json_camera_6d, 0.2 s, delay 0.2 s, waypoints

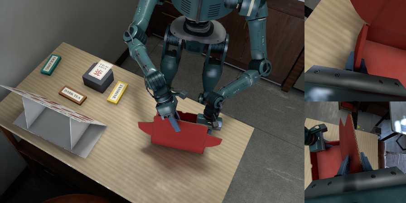R 101 94 1227, 42 81 40, -21 52 -83, 32. L 246 178 1455, -12 89 45, -98 -18 10, 9. Base. Camera 1314, 1 -57 -82
{"right": {"position": [0.101, 0.094, 1.227], "rotation": [0.881, -0.263, -0.393, -0.213, 0.520, -0.827], "gripper": 0.032}, "left": {"position": [0.246, 0.178, 1.455], "rotation": [-0.170, 0.424, -0.890, -0.978, -0.185, 0.099], "gripper": 0.009}, "base": [0.000, 0.000, 0.000]}

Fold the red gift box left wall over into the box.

{"right": {"position": [0.102, 0.093, 1.230], "rotation": [0.879, -0.254, -0.404, -0.226, 0.525, -0.821], "gripper": 0.029}, "left": {"position": [0.246, 0.186, 1.463], "rotation": [-0.164, 0.400, -0.902, -0.978, -0.182, 0.097], "gripper": 0.000}, "base": [0.000, 0.000, 0.000]}
